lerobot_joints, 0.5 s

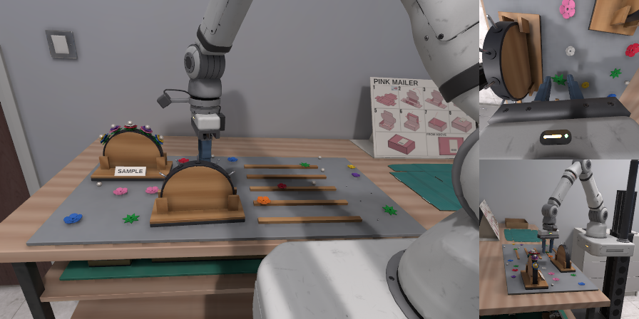R joints -34 35 108 1 38 -68, 486 288 98, -1 0 -100, 98 20 -1, 32. Torso joints 538. Base. Camera -102 277 367, 91 -12 -41, -10 -99 5
{"j1.pos": -33.9, "j2.pos": 35.1, "j3.pos": 107.6, "j4.pos": 0.7, "j5.pos": 37.6, "j6.pos": -68.4, "grip.pos": 29, "t1.pos": 537.8, "forward.pos": 0.0, "left.pos": 0.0, "turn_left.pos": 0.0}

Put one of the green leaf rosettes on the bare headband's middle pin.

{"j1.pos": -36.3, "j2.pos": 26.5, "j3.pos": 110.8, "j4.pos": 1.3, "j5.pos": 43.3, "j6.pos": -62.3, "grip.pos": 29, "t1.pos": 537.8, "forward.pos": 0.0, "left.pos": 0.0, "turn_left.pos": 0.0}
